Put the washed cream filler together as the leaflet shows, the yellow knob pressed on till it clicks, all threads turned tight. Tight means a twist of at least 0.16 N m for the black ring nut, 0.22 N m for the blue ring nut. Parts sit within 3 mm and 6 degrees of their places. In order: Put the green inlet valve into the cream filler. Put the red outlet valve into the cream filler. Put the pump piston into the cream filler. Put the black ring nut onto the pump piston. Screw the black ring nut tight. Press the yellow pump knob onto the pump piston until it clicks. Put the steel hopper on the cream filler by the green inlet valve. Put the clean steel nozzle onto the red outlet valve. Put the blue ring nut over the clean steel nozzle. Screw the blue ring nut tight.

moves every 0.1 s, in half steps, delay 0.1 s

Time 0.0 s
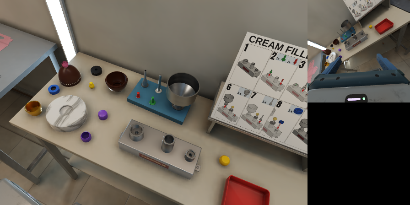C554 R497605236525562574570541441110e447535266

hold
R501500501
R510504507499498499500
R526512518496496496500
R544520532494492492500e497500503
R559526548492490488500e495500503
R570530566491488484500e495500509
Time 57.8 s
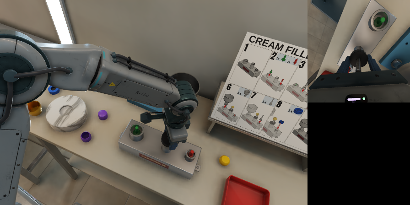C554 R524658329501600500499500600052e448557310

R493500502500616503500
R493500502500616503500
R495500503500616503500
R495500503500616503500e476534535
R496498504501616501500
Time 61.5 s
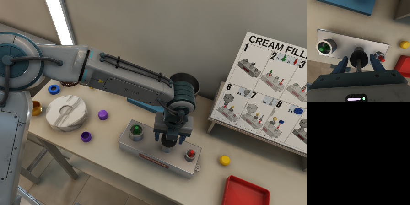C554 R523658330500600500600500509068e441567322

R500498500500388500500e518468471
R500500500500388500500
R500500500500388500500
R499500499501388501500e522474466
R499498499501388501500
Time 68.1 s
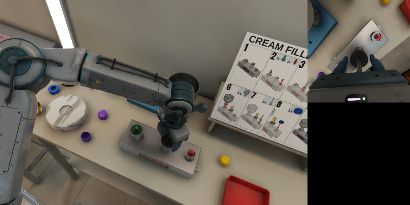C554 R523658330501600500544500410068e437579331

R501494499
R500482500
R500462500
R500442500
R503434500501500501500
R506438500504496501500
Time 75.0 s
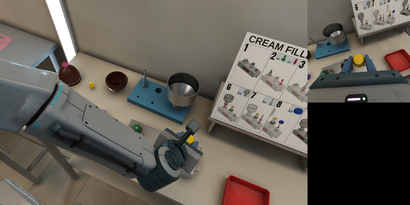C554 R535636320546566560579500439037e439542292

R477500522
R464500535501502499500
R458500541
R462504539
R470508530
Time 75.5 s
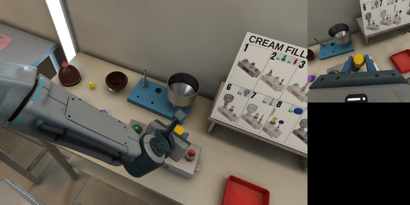C554 R526636330547565560579500438037e432541290

R484514518
R495518506
R500520500
R500520500
R500520500
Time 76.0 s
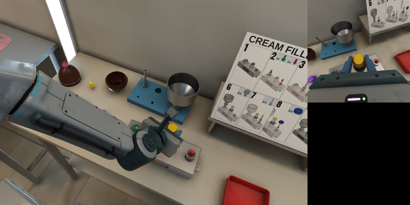C554 R525641331547565560579500438037e432543294

R500522497e503518530
R500520497
R500518497
R500520497
R500518497
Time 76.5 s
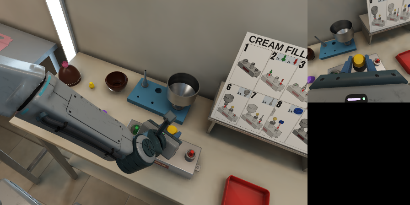C554 R525643331548563561579500438037e433546299

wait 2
R499514499
R499508499
R499504499
R499502499497500503529
hold
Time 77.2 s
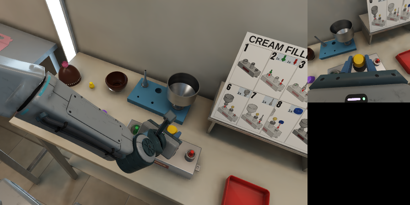C554 R525643331547564561579500438037e432545298

hold
R500498500
R499496501
R496488496
R491478489
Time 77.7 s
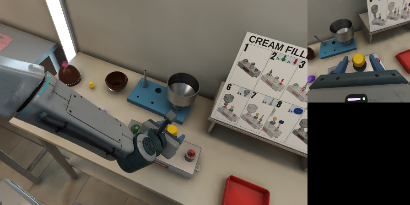C554 R525643331547565560579500438066e432544296

R482460487500498500500
R478446494499494501495e482458409
R480442522499492501500
R486446555497490500496
R492460584497488500500
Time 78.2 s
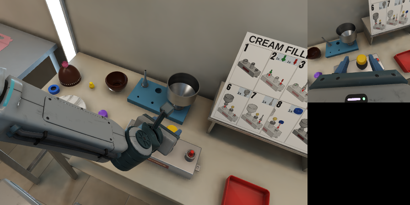C554 R520629335543566562582500442057e429536278

R498474598499486501495
R502492606499484501500e495534587
R506506607496484502495
R507518606496484502500
R508526602499484501496
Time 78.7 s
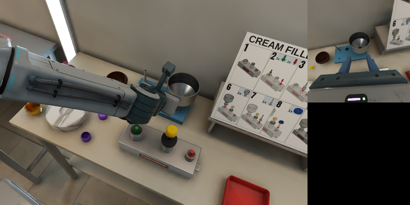C554 R521628362534569565589500454047e429545297

R510536597499484501500
R511542590499486501500e524560578
R511542577500490500500
R509538559500492500497
R508528536
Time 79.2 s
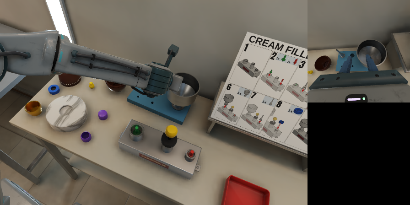C554 R524637382526570567593500464040e435558315

R505520518503498500500
R503508508
hold
R500500500
hold
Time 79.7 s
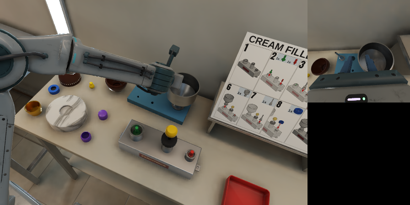C554 R525641386525569568594500466040e437561317

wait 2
R500508503
R503518508
R505530515497498500500
R507536519
R507536519e507530525
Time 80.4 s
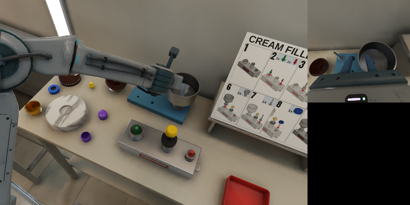C554 R526646389524570567594500466040e439565320

R505530518
R505522512
R503514508
R503506503
hold
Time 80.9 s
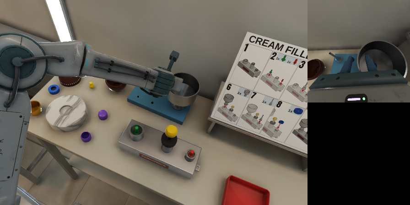C554 R527652392524570567594500466040e440569324

hold
R500500500500500500460
hold
hold
hold
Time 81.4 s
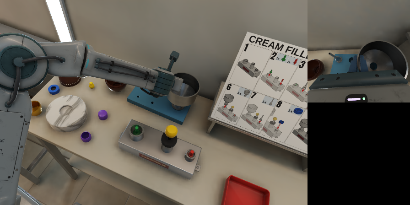C554 R527652392524570567594500466007e440569324

hold
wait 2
R500488500
R497472500
R496450496
R488436489e480466474
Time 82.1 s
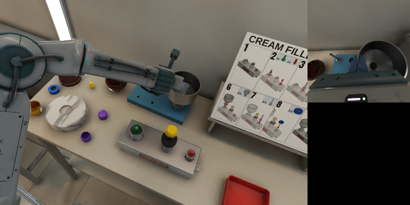C554 R526645392524570567594500466007e439566322

R469426472500498500500e467452459
R454424453e454438443
R440430438500498497500
R435442431500496497500
R431454427
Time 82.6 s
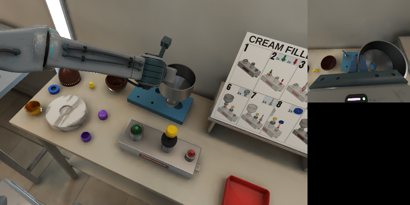C554 R514629380523570567595500468007e428550306

R428460425500496500500e463436397
R424468423500496500500
R427474426499496499500
R443484441
R459492455
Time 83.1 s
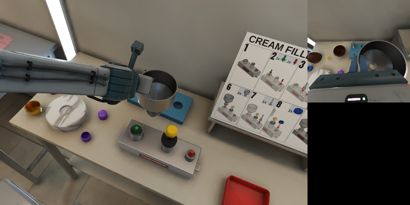C554 R496621362522570568595500470007e423535275

R466496466500498500500
R467498465497498500500
R464500459e583494386
R458504460501496499500
R462500461
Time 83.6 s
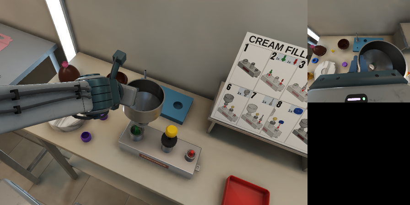C554 R485622351521571568596500471007e438532248

R466504469
R481506485
R493504496
hold
R501500499
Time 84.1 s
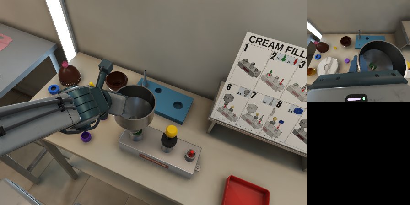C554 R481623348520571568596500471007e438532242

hold
R504500501500500497500
R507500504
R507502507500500497500
R508502510
R506504508500500497500
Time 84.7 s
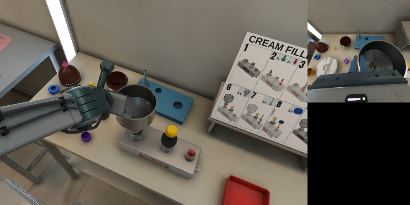C554 R483623349521570568596499471007e439532244

R504506504
R503510500
R503510500
R501512501500500497500
R501512501
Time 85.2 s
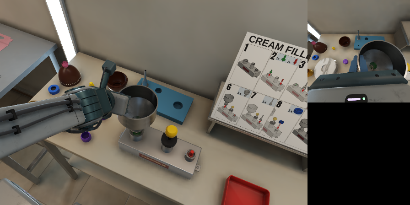C554 R483626350521570568596499471007e442533245

R501510501
R501510499
R501512499
R500512500
R500510500
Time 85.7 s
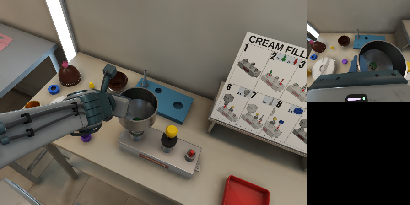C554 R483629350522570568596498472007e446533246

R500510500
R501510499
R501510499
R501510499
R500510500
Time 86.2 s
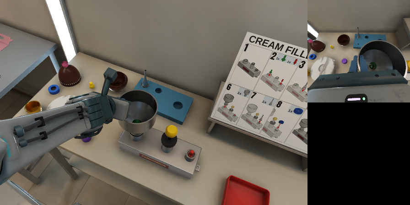C554 R483632350521570568596499471007e451534246

R500510500500500497500
R501510499
R501506499
R501498499
hold
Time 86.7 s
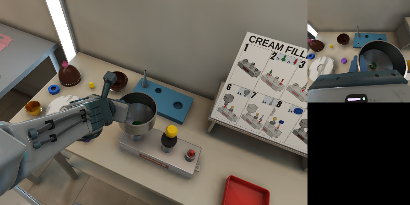C554 R483634350522570568596498471007e454535246

hold
hold
hold
hold
R500498500500500497533
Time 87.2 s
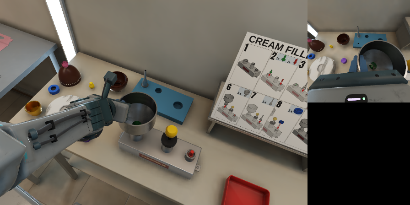C554 R483634350522570568596498471007e454535246

R501500501500500500500
hold
hold
hold
R498492493
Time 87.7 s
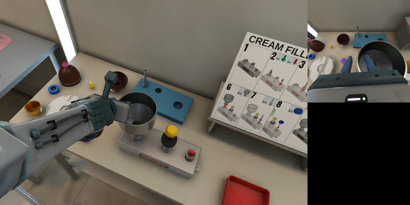C554 R483634350521570568596498471040e454535246

R498480487
R495470488
R491464495500498500500
R492460503500496500500
R497460524500494500500
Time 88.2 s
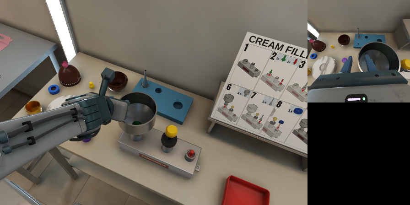C554 R482626348521570568596498473040e442533243

R503462551499492501500e473494543
R505480558496492502500
R507494544496494502500
R507500528
R509496532504496498500e398516605
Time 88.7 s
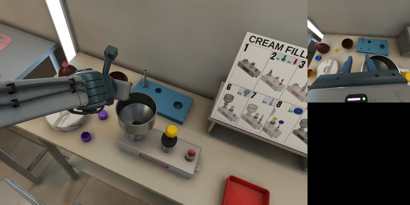C554 R483621359516572567598499478040e428532261

R512502535501496499500
R512504535501494499500
R513508533500494500500
R521518557499492501500
R527536584499486501497
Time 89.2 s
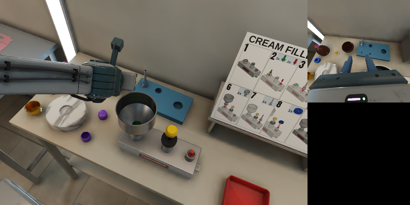C554 R486622368513571569599498483040e418538284

R536552594499484501500
R539556589499484501500e528572622
R537560582499484501500e536576610
R534566582497484500500e543578595
R535568577497484500500e550578582
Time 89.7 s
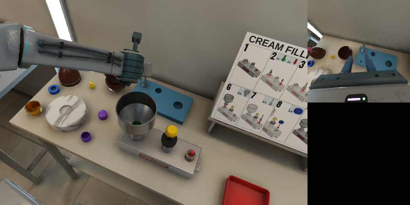C554 R495637391502574568600499498037e426557314

R534570570500486500500e549578571
R524566560500490500500
R517558547500492500500
R509538532
R504524517500498500500
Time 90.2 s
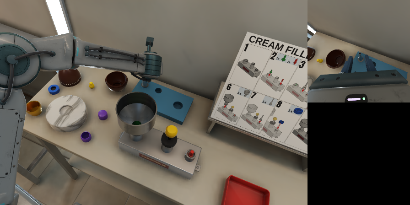C554 R503654407494575566600500508037e436574328

R499510507
hold
hold
hold
R502510507501500499500
R501522514
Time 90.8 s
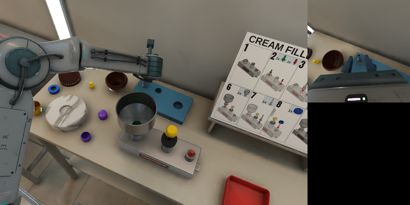C554 R503656408494575566600500509037e437576329

R500532518
R498534520
R499530516
R499520513e501520511
R500508506
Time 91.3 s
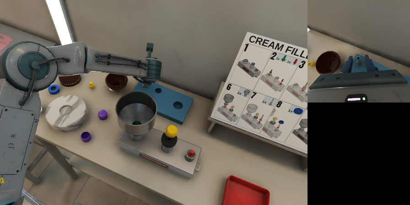C554 R503664413494575566600500509037e439581332

hold
hold
R500500500500500500463
hold
hold
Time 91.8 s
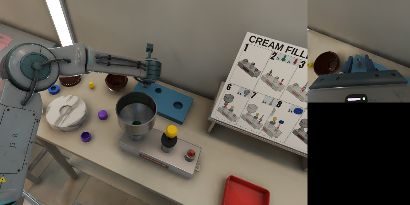C554 R502665414494574566600499509008e438582332

hold
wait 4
R501486499
R503470494500502500500
R512446481501508501500
R523430462500512500500e487454472
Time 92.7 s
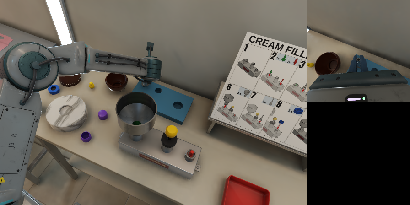C554 R503661413495574567600500508008e438578330

R539428441500516500500e488448468
R548438425500520500500e494448465
R555448418500524500500e498450463
R558452415500526500500e498456463
R558454412500526500500e499460465
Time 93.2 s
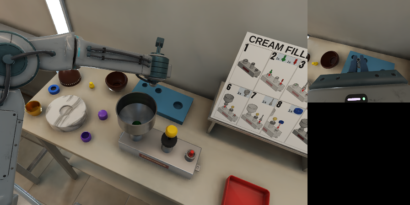C554 R514644395507574567599500490008e436565321

R558458412499526499500e499464465
R557462409499526499500e501466466
R556464408499528501500e500468467
R553468405499528501500e501470469
R550474402500528500500e501472469
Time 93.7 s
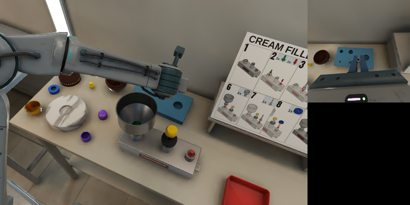C554 R529634371523574563594500466008e436556312

R544482397499526499500e501474469
R540490393499524499500e503476470
R533502395500524500500
R524516398500522500500
R511530416499518499500
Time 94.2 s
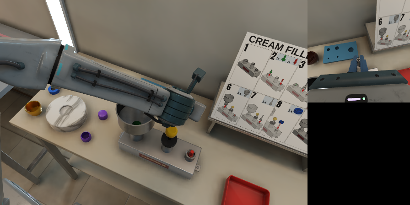C554 R538631343537574556584500445008e437549304

R502538438499512499500
R498536463499508501500
R500526482
R500514494500502500500
hold
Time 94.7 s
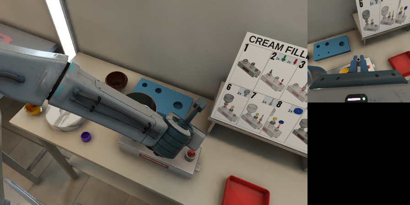C554 R539639331542574552579499438008e439549303

hold
R500500500
R501500499e499504507
R508500491
R517500481
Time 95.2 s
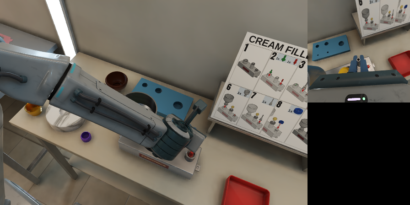C554 R540640330542574552579499438008e439550304

R527500467499500501500
R531502463
R523508472
R511516485
R503520494
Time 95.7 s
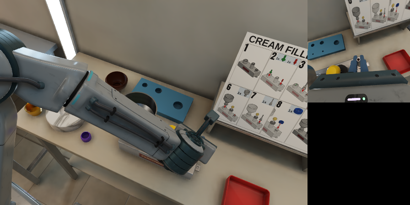C554 R545641323541575552579499438008e446551304

R501520499
R500518500
R500518500
R500518500
R500520500e506514514
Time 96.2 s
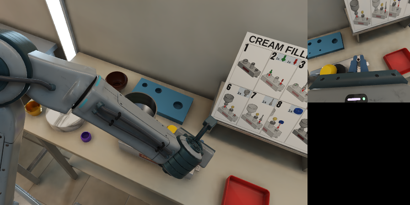C554 R545647323541575552579499438008e449554307

R500518500e505514512
R500514500e505510510
hold
hold
R500504500
